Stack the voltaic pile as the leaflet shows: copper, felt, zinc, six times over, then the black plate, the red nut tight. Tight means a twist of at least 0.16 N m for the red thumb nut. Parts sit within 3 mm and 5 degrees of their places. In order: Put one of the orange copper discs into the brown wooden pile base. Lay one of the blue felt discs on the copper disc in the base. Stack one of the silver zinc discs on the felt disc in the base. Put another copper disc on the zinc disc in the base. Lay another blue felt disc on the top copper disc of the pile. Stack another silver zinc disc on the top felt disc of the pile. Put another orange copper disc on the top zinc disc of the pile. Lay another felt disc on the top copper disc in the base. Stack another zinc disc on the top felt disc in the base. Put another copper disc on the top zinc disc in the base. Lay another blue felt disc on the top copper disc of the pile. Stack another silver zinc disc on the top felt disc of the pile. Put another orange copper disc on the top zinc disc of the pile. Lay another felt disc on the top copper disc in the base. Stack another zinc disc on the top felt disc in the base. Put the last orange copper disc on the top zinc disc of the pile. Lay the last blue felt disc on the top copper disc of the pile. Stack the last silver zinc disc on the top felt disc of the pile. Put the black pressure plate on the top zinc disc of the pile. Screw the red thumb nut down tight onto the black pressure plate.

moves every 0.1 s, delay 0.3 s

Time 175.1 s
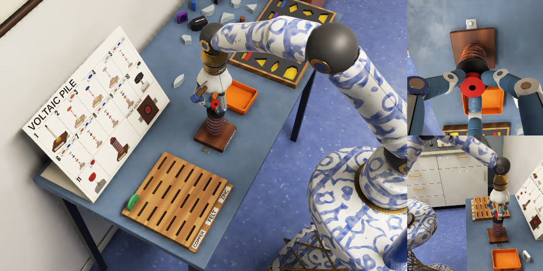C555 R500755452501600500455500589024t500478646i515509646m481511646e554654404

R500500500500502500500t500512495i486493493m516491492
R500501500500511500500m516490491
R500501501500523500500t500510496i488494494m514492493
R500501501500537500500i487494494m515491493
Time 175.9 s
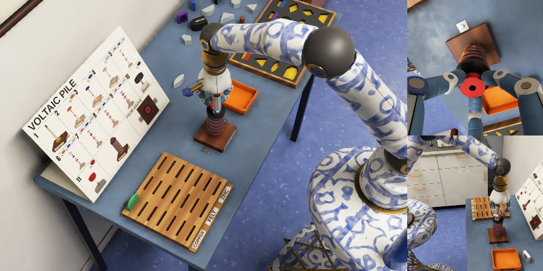C555 R500756452501600500496500600024t500479646i515509646m481512646e553655403

R501501501500554500500
R501501501500554500500
R501501500501554500500
R501501499501554500500
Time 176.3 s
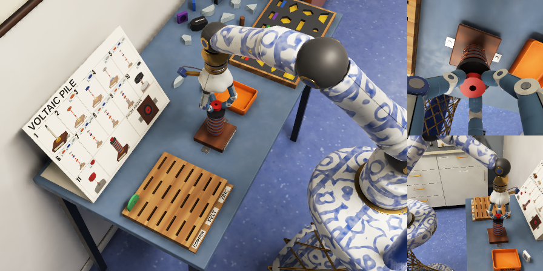C555 R501756453500600499570500572024t500479645i515509646m481512646e549658398

R501501499500553500500
R501501499500553500500
R501502499500554500500
R501501498500554500500
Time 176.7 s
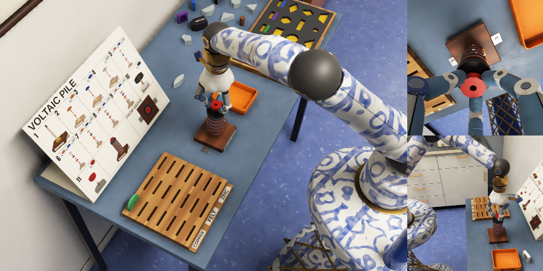C555 R502756453500600499600500498024t500479645i515509646m481512646e546660393

R500501498500554500500
R500501498501554500500
R500502498501554500500
R499502498500554500500
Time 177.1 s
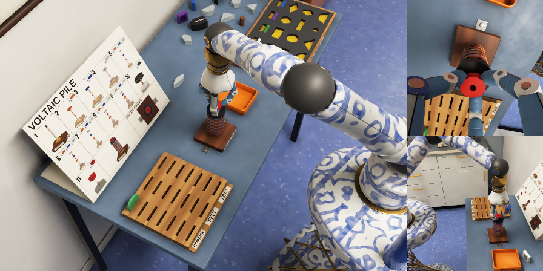C555 R502756452499600499567500426024t500479645i515509646m482512646e543664388

R499501498500554500500
R498501498500553500500
R498501498500553500500
R498502499500554500500
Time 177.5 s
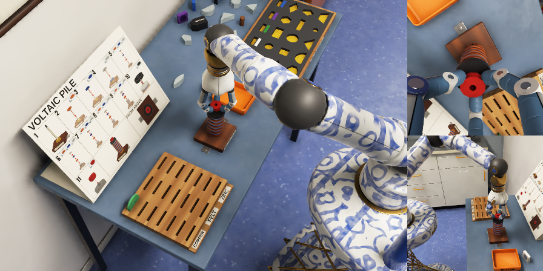C555 R502756451499600500492500400024t500479645i515509646m482512646e539669383

R498502499500554500500
R498501500500554501500
R498501500500554501500
R498501500500554500500i484495492m515490491
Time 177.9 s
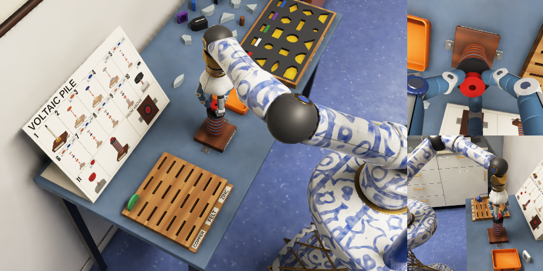C555 R502756451500600501422501437024t500478646i515508646m482511646e536675379

R498502500499553500500
R498502501500553500500
R498501501500553500500i486494493
R499501501500553501500
